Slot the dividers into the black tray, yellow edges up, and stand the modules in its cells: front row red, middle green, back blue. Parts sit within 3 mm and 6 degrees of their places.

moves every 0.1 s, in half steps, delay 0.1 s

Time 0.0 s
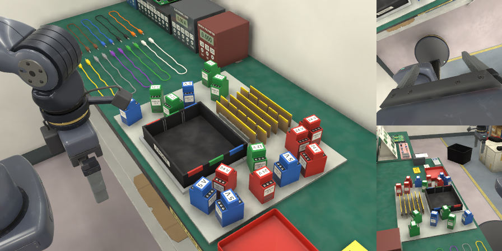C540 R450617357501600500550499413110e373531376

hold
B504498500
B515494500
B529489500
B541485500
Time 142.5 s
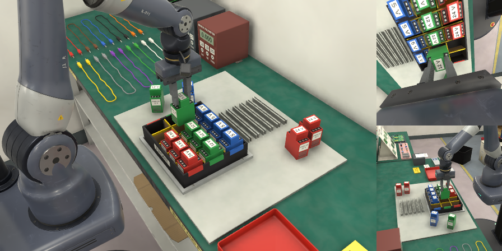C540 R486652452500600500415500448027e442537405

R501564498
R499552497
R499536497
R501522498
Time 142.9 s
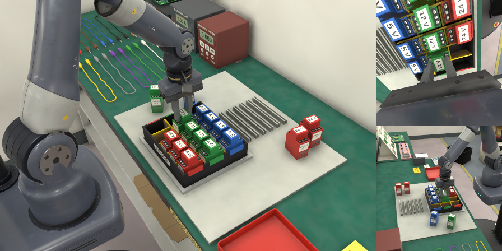C540 R486666452500600500415500448027e449542413

R501514498500500500516
R501506498
hold
hold
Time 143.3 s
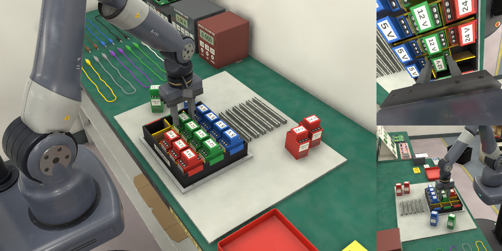C540 R487668452500600500415500448043e450543414

hold
R498500499
hold
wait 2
R501486498
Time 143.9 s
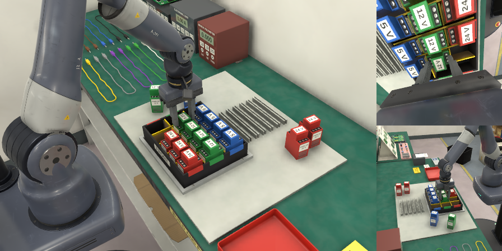C540 R486668452500600500415500448043e450543414

R501470498
R501458496500496500500
R508454496500492500500
R532468491500482500500
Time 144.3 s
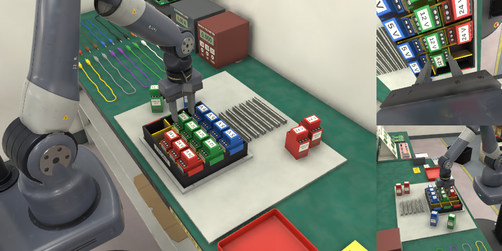C540 R487661451500600500416500446043e447540410

R560488483500472500500
R587498477500462500500
R605500473500452500500
R612498473500446500500
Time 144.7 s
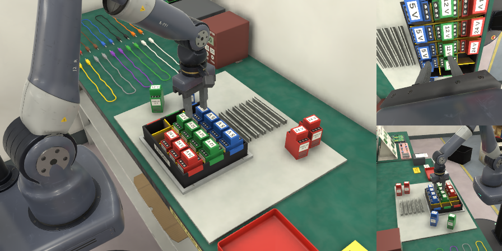C540 R502659448500600500432500427043e455543409

R612498471501442498500
R610500470501440498500
R610500472500440500500
R610498472500440500500
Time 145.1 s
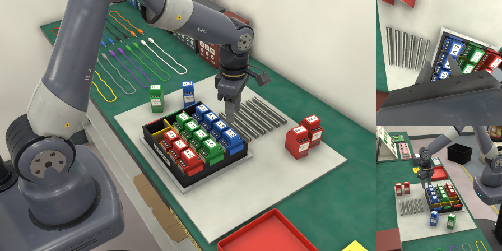C540 R524658442501600500464500407043e465548409

R610498470500440500500
R610500470501442498500
R601502473501448498500
R580502479500456500500
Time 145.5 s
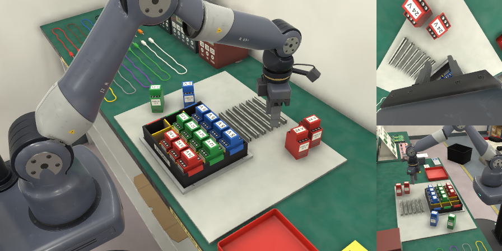C540 R552659435500600500514500401043e483563407

R557504485500466500500
R537506491501476498500
R519508493501486498500
R505504497
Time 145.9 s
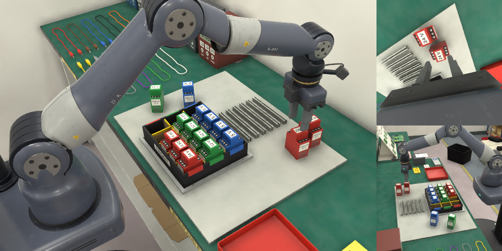C540 R563660432500600500536500407043e489570406

hold
hold
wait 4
R497498501
hold
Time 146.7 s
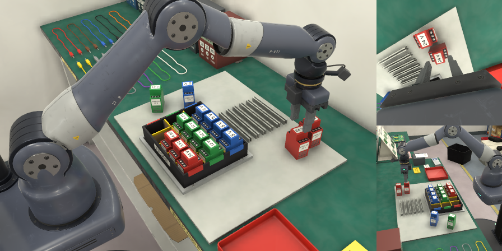C540 R564660432500600500537500407043e489570406

hold
hold
R499508497
R499518497500498500500
R498530499
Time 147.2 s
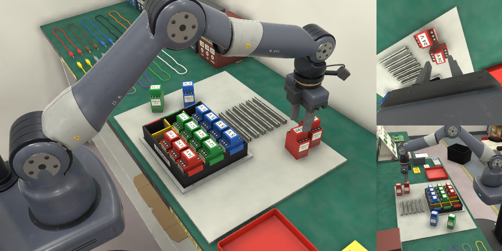C540 R563661432500600500537500407043e489570406

R500534500
R498526499
R499516497
R498508499
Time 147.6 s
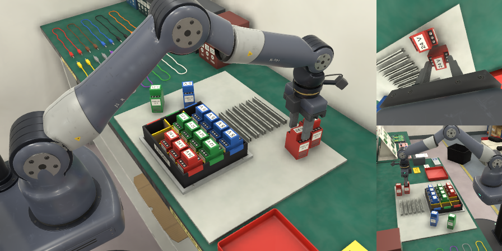C540 R564668432500600500538500408043e491573407

hold
hold
R499498497501500498460
R499498497501500498460
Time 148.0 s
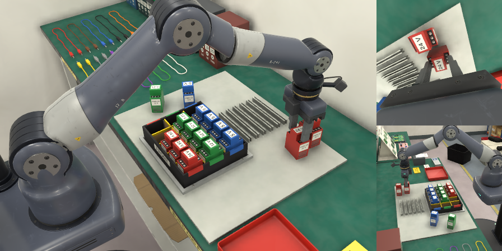C540 R563669432500600500538500408043e491573407

R498498499500500500462
hold
hold
hold
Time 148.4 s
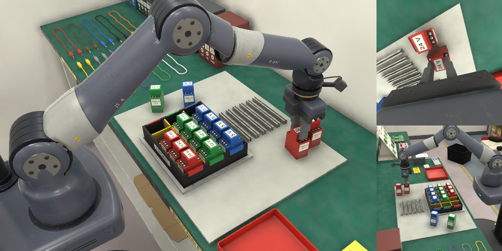C540 R564669432501600500538500408027e491573407

R498486499
R498468499
R501438498
R496414499
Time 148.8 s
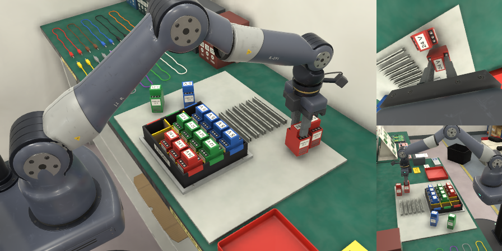C540 R563662432501600500538500408027e490570406

R475404500
R448412504500502500500
R418438507500508500500
R394464510500518500500
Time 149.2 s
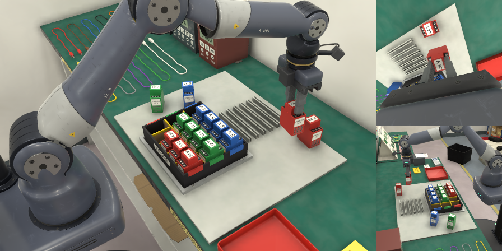C540 R553644433501600501536500407027e478557404

R385484512499530502500
R381494512499542502500
R381498512500554500500
R379498512502560501500
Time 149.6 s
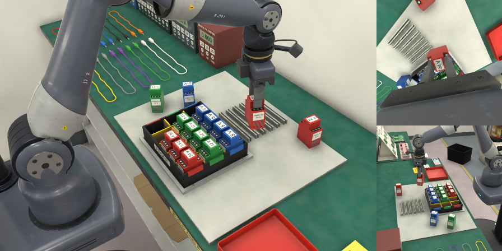C540 R527643437501600500505500400027e460543403

R383498511501560503500
R384498509499560502500
R381498510500562500500
R381498510502562501500
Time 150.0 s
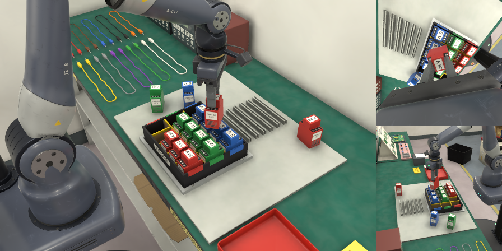C540 R501643439501600500460501408027e444536399

R385500512501560503500
R391500512501560503500
R413502508500554500500
R437504505500544500500
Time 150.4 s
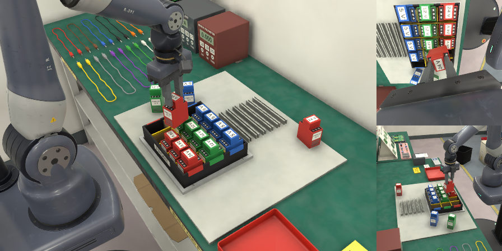C540 R480643442501600501428501431027e433533395

R461508504501532503500
R480508502501520503500
R494504500
hold
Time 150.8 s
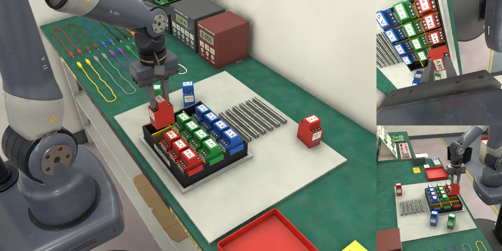C540 R472645443500600501415501448027e429532394

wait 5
R501500498
hold
hold
hold
R502510501498500499500
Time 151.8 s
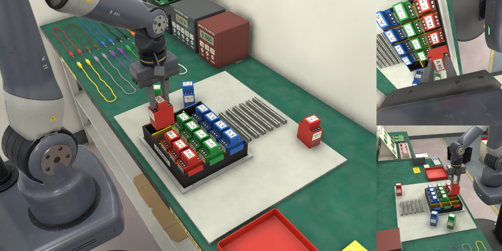C540 R472645443500600501415501448027e429532394

R502524501
R502542501
R500558500
R500566500
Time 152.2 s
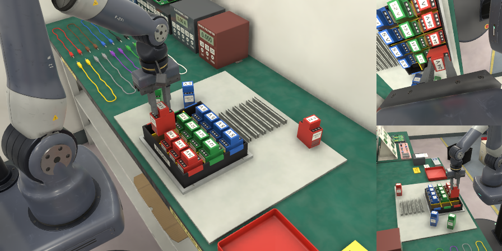C540 R473654443500600500415501448027e435534400

R499566497
R501552498501500498500
R501536498
R499522497
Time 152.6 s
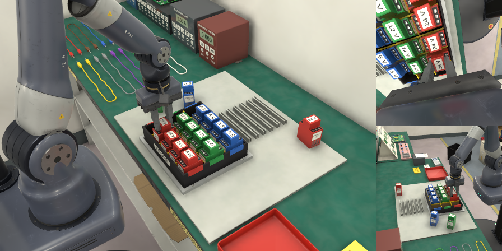C540 R473666443501600500415501448027e441537408

R501514498500500500516
R501506498
hold
hold
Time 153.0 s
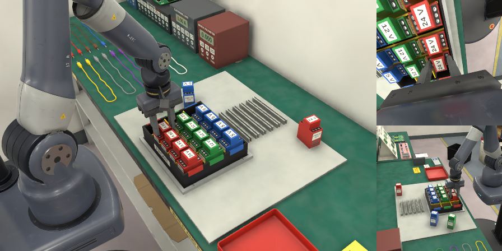C540 R473668443501600500415501448043e443538409

hold
hold
R500486500
R500472500
R500460500500496500500
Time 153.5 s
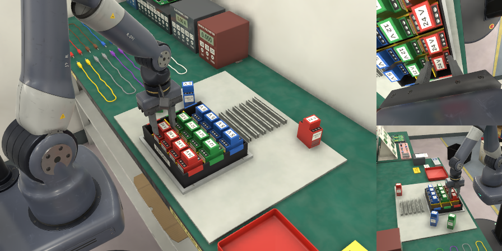C540 R473665443501600500415501448043e441537407

R502456507500488500500
R509468530500476500500
R518486556500464500500
R526498582499454502500
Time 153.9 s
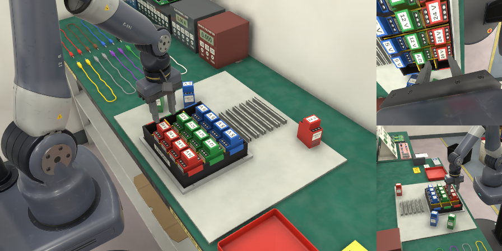C540 R475659450501600500425501434043e439537407

R534498599500446500500
R536498610500440500500
R535500608500442500500
R534500605502442501500
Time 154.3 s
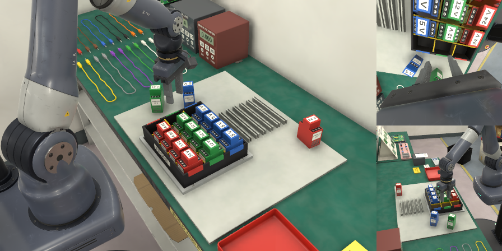C540 R483659473501600500460500408043e446544421

R530500596502442501500
R525502579500448500500
R519506559500458500500
R512506533502472501500
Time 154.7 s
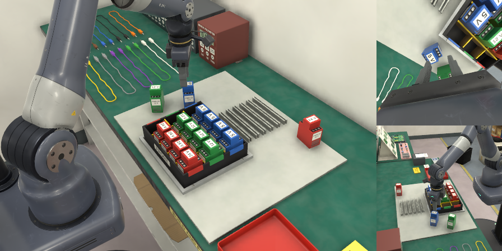C540 R488659490501600499495500400043e450552431

R506506514502484501500
R501504503502492501500
hold
hold
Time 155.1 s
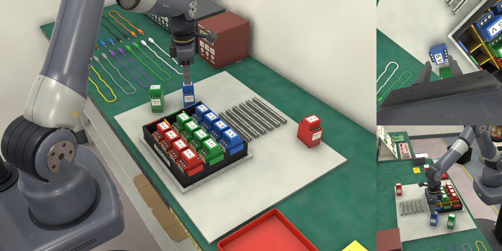C540 R489661494500600500506500400043e452555434

hold
R501498498
hold
hold
R499498497
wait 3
R499496497
hold
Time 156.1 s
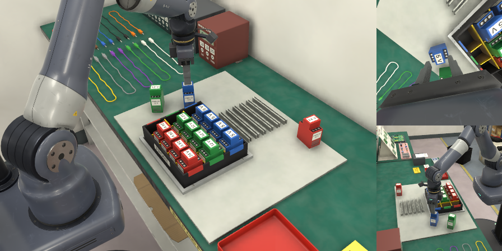C540 R489661494500600500506500400043e452555434

R499498496
hold
hold
R499508497
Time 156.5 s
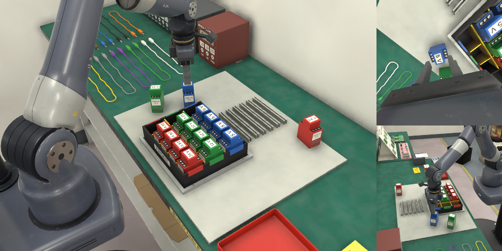C540 R489660493500600500506500400043e451555434

R499518497
R499528497
R501534498
R501528498
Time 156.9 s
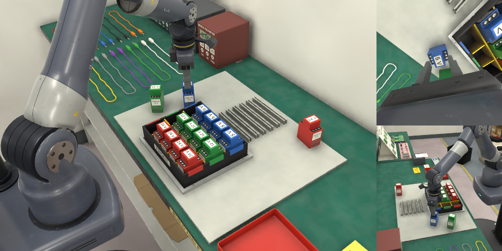C540 R489665493500600500506500400043e452556435

R501518496
R499508496
hold
hold
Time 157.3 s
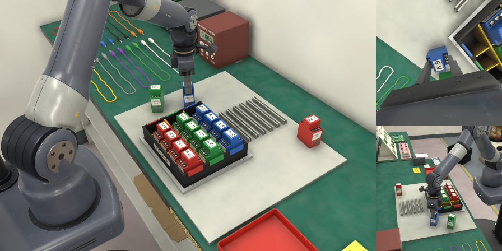C540 R489669493500600500506500400043e454558437

R500496500501500498460
R500498500500500500460
R499498497500500500460
R499498496500500500467
